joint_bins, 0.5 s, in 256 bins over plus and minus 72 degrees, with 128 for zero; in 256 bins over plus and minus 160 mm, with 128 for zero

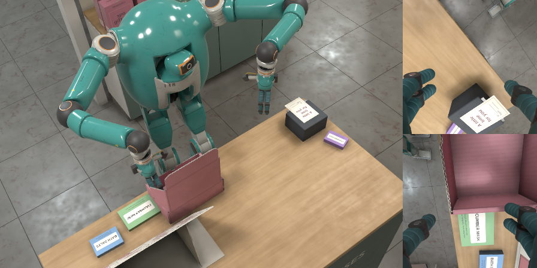R joints 81 62 -58 82 89 -97 30, 531 -294 114, 0 0 -100, 99 11 0, 92, tips 0 -55 146, 12 54 146, -12 54 147. L joints 94 70 -69 107 102 -93 23, 438 221 167, 0 0 -100, -81 58 0, 92, tips 0 56 145, 12 -54 147, -12 -54 147. Torso joints 482. Base. Camera 1451 -442 1459, -59 23 -77, 45 89 -8

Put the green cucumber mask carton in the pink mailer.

125 131 129 119 127 130 113 187 128 128 128 128 128 128 128 128 128 128 128 128 128 128 128 128 188 128 128 128 128 128 128 128 128 128 128 128 128 128
